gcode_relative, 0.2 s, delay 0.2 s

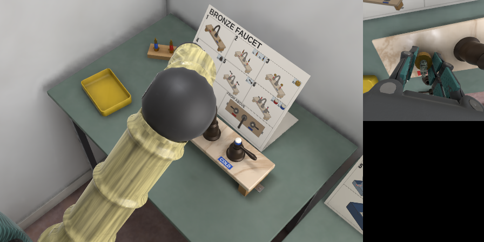R 707 -355 111, 0 -1 -100, -84 -55 0, 33. Camera -13 -563 1129, 54 18 -82, 29 -96 -1

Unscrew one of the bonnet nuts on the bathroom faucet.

G91 G1 X0.0 Y0.0 Z0.0 A0.1 B0.1 C23.4 S24.0
